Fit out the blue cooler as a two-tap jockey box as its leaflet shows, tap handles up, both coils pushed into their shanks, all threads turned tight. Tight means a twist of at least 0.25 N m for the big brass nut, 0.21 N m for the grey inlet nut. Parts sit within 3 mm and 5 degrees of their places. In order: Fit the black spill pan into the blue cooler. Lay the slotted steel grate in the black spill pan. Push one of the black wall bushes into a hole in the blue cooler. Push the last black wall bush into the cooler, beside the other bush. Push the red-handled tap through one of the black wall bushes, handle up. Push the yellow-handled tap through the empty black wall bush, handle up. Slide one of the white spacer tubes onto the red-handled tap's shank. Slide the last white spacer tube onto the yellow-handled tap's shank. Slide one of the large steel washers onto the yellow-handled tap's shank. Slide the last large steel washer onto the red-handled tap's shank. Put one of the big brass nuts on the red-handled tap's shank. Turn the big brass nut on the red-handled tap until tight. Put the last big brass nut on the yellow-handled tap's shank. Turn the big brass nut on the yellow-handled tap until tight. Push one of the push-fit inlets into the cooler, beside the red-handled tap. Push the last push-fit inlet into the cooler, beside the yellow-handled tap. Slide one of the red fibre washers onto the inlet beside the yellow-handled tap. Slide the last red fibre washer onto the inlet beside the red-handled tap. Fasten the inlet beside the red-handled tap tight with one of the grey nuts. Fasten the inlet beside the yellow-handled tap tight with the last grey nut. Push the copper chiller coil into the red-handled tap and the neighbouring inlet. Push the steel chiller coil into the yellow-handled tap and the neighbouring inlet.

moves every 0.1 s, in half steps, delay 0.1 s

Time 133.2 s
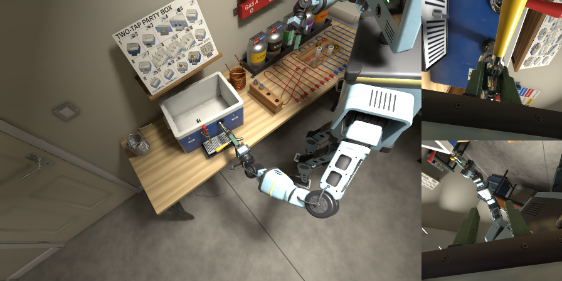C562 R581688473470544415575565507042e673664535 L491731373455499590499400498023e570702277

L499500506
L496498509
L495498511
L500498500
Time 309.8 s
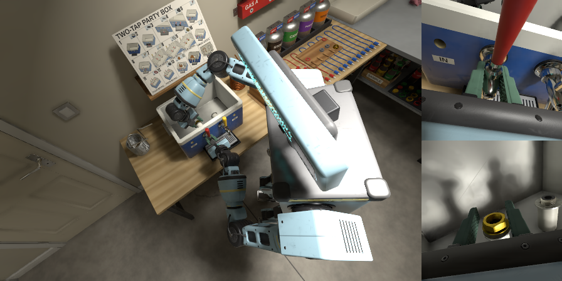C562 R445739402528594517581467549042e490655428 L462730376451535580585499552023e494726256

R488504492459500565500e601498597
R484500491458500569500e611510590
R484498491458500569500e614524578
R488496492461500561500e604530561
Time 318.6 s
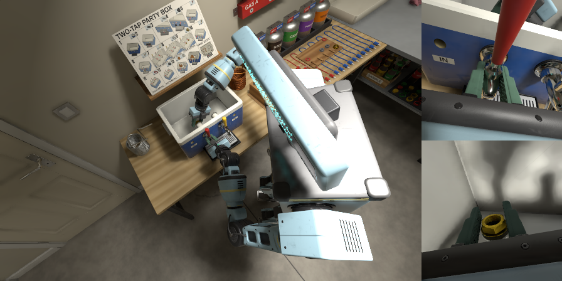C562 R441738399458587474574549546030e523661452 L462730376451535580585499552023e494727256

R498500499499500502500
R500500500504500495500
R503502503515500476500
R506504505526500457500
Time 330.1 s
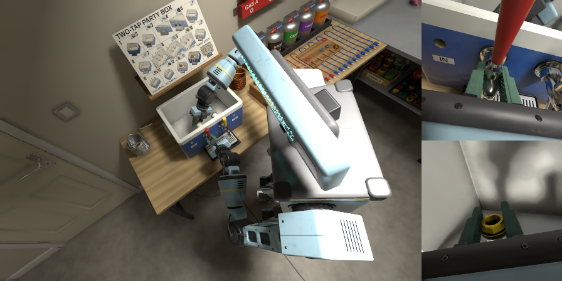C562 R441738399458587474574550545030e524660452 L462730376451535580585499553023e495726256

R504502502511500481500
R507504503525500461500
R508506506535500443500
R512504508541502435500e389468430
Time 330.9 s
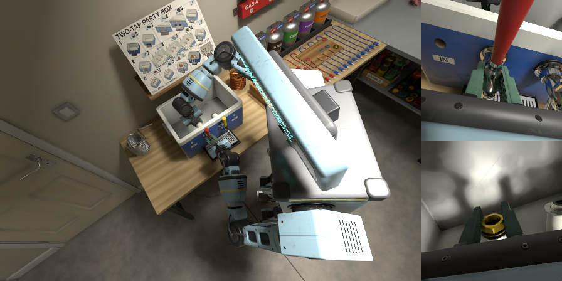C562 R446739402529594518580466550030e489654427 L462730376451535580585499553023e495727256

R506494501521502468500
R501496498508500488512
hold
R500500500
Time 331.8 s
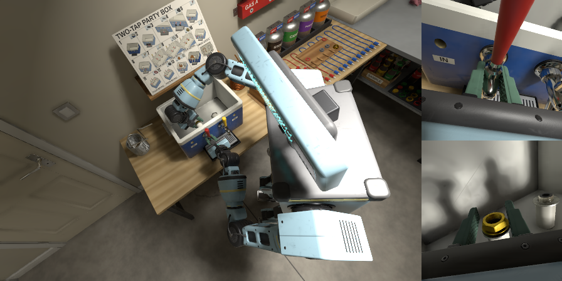C562 R446739402534592521578460548042e489654427 L462730376451535580585499552023e494726256

R488504492460500563500e596496597
R486504492458498567500e608514596
R484498491458498569500e612526582
R486494492460500563500
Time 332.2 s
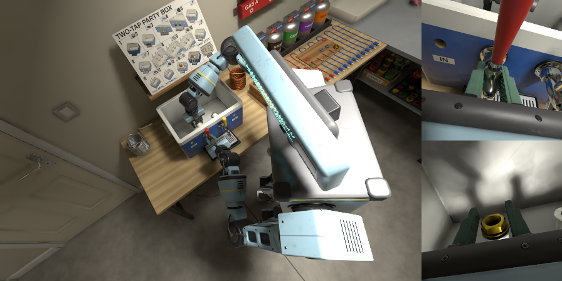C562 R443739400482598489583521551042e511656446 L462730376451535580585499552023e494727256

R490492493464500554460
R495500496479500532460
R498500499492500512465
hold
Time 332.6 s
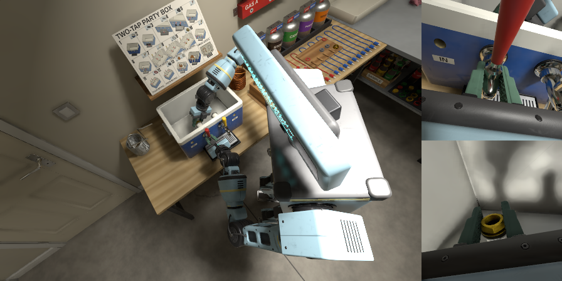C562 R442738399458587474574549545030e523660452 L462730376451535580585499552023e495726256

R498500499501500498500
R502502501511500481500
R505504504525500461500
R508506506535500443500
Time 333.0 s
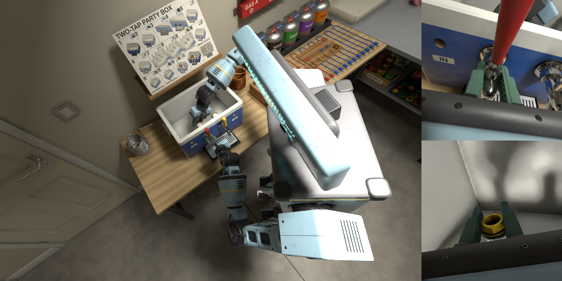C562 R442739399466592479578540548030e517658449 L462730376451535580585499553023e495727256

R512504508541502435500e389466430
R513500510544502432500e384470412
R514498508544502432500e390488399
R510494507539502439500e406504398
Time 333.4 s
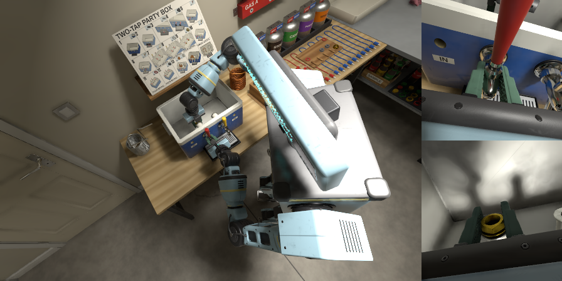C562 R445739401519598511583478552030e494653432 L462730376451535580585499553023e495727256

R509494504533502447500e426514407
R505494502522502466500
hold
hold
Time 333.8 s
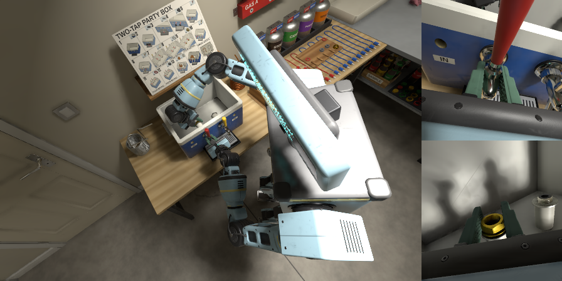C562 R447738402543587526573450546030e484655419 L462730376451535580585499553023e495726256

R499498497500502500512
R499500497498502504500 L499500502499502502500
R495502498486500520500
R492506498475500541500 L499500502498500504500
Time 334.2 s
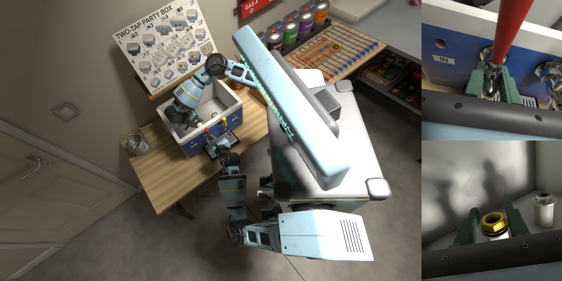C562 R446738401540588525575453546042e486654423 L462730376451535580585500552023e494726256

R490506498465500557500
R487504494460500563500
R486502492458500567500e608510591 L499500502499500502500
R484498491458500567500e611522579
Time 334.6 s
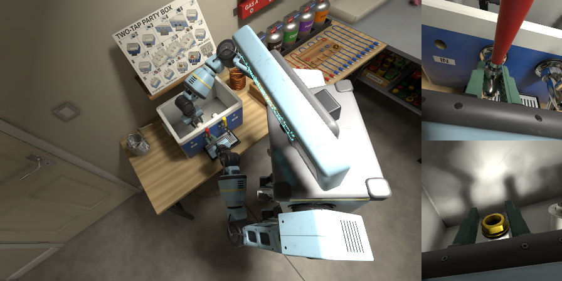C562 R444739400499600500585501552042e506654442 L462730376450535580585501552023e494726256

R488496492461500561500e601530562
R492496494465500552460
R495498498480500530460
R498500499492500512460
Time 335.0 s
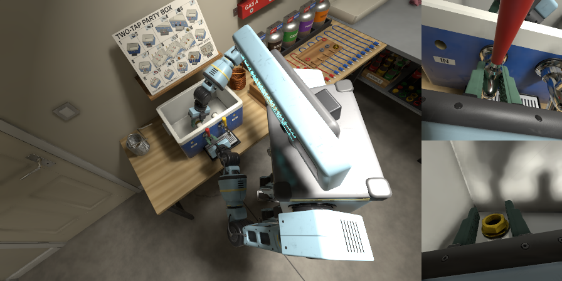C562 R442738399458587474575549545031e523660452 L462730376450535579585502553023e494726256

R498500499499500502469
R498502499502500496500
R502504501514500480500
R506506505525500459500
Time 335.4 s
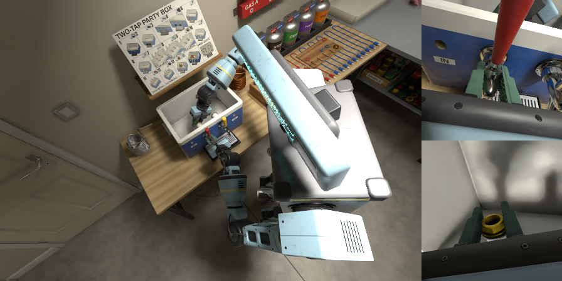C562 R442738399460588475575547546030e521659451 L462730376450535579585502553023e495726256

R510506507536500441500
R512504508541502435500e388466427
R514500508544502432500
R514498508544502432500
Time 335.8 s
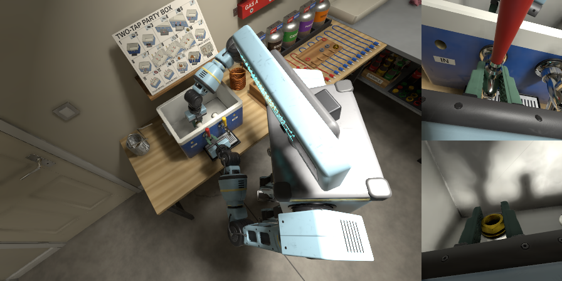C562 R444739400501600500585499553030e499653437 L462730376450535579585502553023e495727256

R512496508539502439500
R509494504532502449500
R504496500519502469500
R501498498508502488512
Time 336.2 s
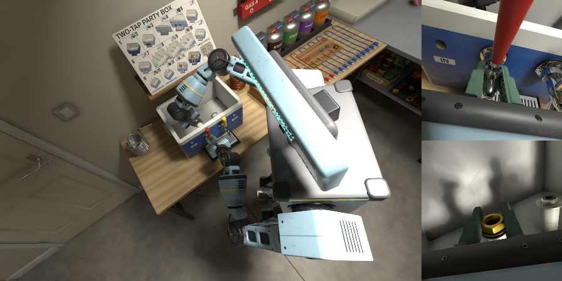C562 R447738402542587526574451546030e484656420 L462730376450535579585502553023e495727256

hold
hold
hold
R499500502497500503500
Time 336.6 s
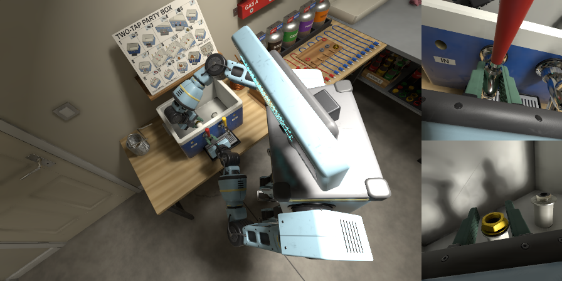C562 R447738402543587526574450545042e484656419 L462730376450535579585502553023e494726256

R496504500486500520500e524482533
R492506498475500541500
R491504496465500557500
R488504492459500565500
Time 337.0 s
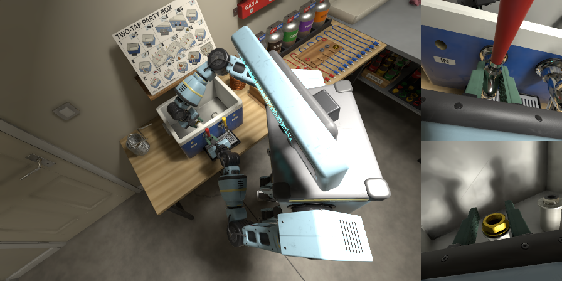C562 R445739401518598511583479551042e494652432 L462730376450535579585502552023e494726256

R484502491458500569500
R484498491458500567500
R488494492461498561500
R490494493467498553460
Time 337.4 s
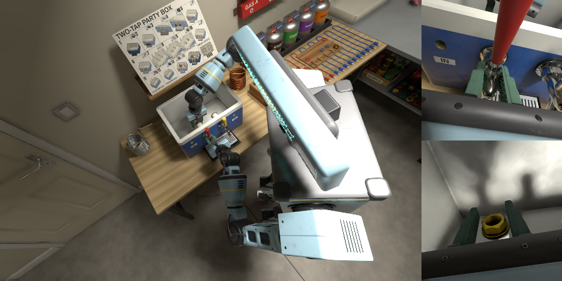C562 R442739399475596485582529550042e517658449 L462730376450535579585502553023e494726256

R493498497481500531460
R498500499493500510460
hold
R500500500502500496500
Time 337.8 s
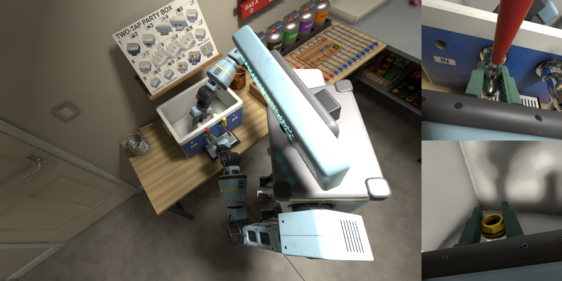C562 R441738399458587474574550546030e523660452 L462730376450535579585502553023e495726256

R504502502512500479500e465480484
R506504505525502459500
R510504507535502443500
R512504508539502434500
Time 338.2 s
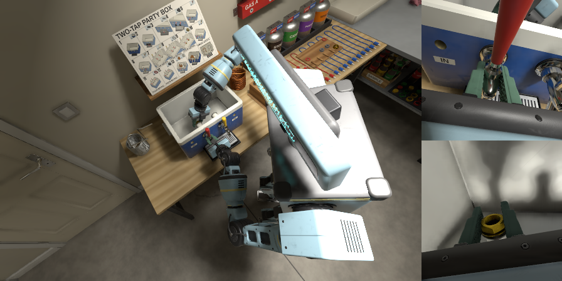C562 R443739399476596486582528551030e511655446 L462730376450535579585502553023e495726256

R514500508542502431500
R514498508542502431500e388488398
R510494507539502439500e404500397
R509494504532502449500e425514409
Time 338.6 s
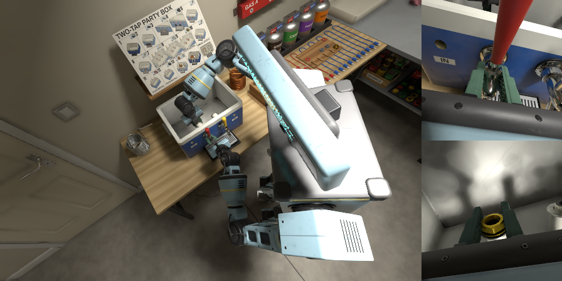C562 R446739402530594518579465550030e489653426 L462730376450535579585502553023e495727256

R504494502520502470500
R503498499508502488512
hold
hold
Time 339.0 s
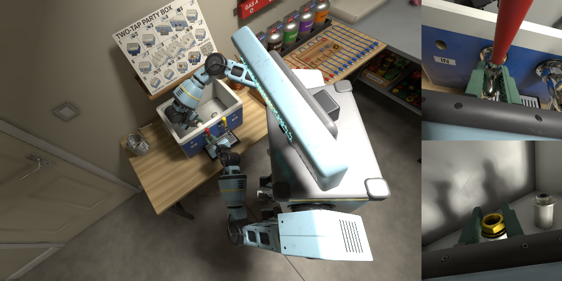C562 R447738402542587526574450545042e484655419 L462730376450535579585502553023e494726256

hold
R500502500498500504500
R496504498486500520500e530506545
R490504498475500541500
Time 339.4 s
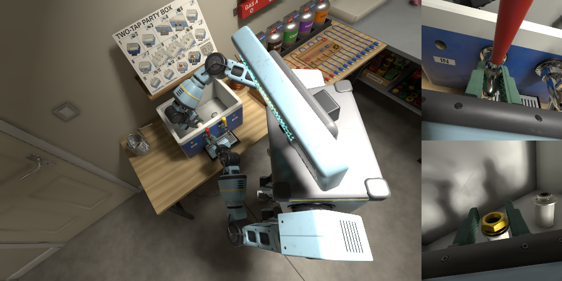C562 R446738401537590523577456547042e486655423 L462730376450535580585502552023e494726256

R488506497465500557500
R485502493459500565500
R486502492458500569500
R486498492458500567500
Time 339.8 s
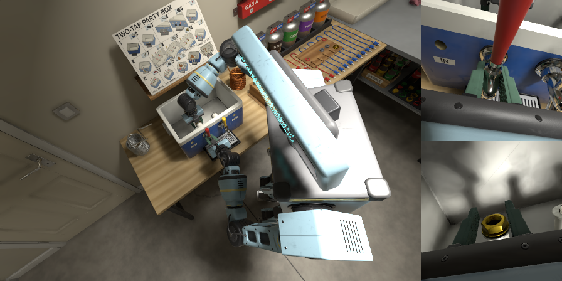C562 R443739400492600496585509552042e506656443 L462730376450535579585502552023e494726256

R488496492461498561500
R490494493467498553460
R494496495479500532460
R496500498492500512460
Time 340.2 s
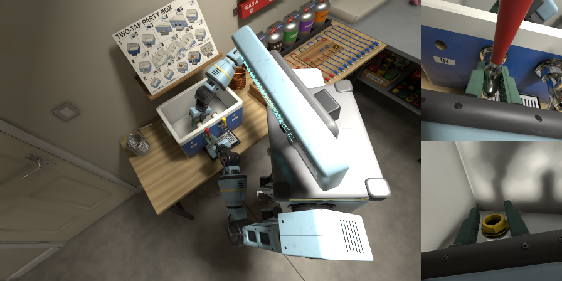C562 R442738399458587474574549545031e524662452 L462730376450535579585502553023e494726256

R498500499499500502500
R498500499502500496500
R504502502513500477500
R506504505525500459500e429472468
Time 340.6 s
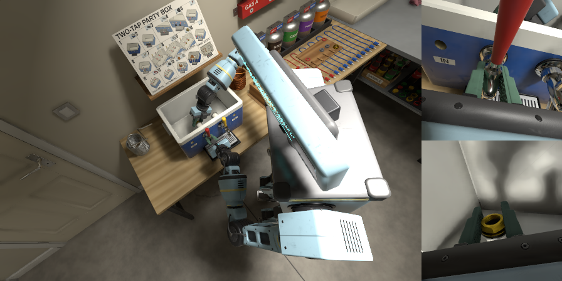C562 R442738399463590477577544547030e522661451 L462730376450535579585502553023e495726256

R510506507535502443500
R512504508541502435500
R514500508542502431500
R514496508544502432500
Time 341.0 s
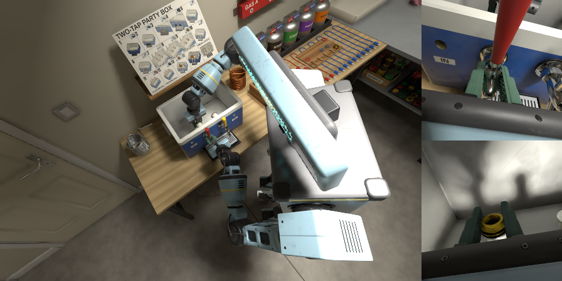C562 R445739401507600504585492553030e500655438 L462730376449535579585502553023e495727257

R512494508540502437500
R509494504533502447500e426510407
R504494502519502469500
R501496498507502490500
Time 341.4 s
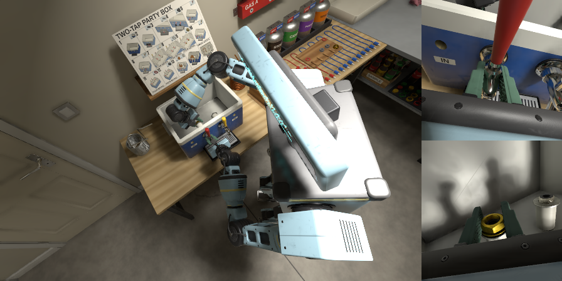C562 R447738402542587526574450546030e485657421 L462730376450535579585502553023e495726256

hold
hold
R499498497500500500512
hold
